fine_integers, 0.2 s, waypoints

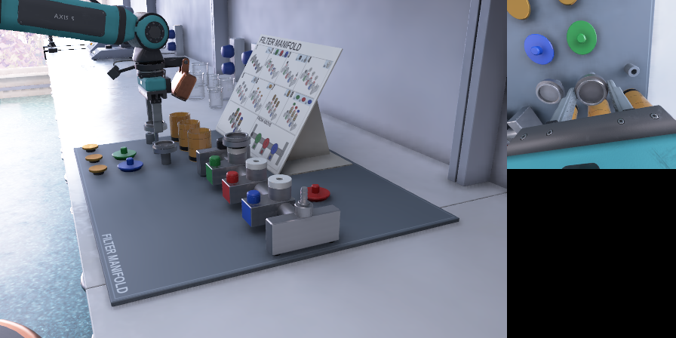R 610 145 83, 0 0 -100, -2 100 0, 56. Base. Camera 410 -1029 391, 34 87 -35, 93 -37 -2
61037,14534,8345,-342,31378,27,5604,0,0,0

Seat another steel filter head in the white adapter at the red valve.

61477,13010,10916,-343,31375,26,4504,3,-1,1
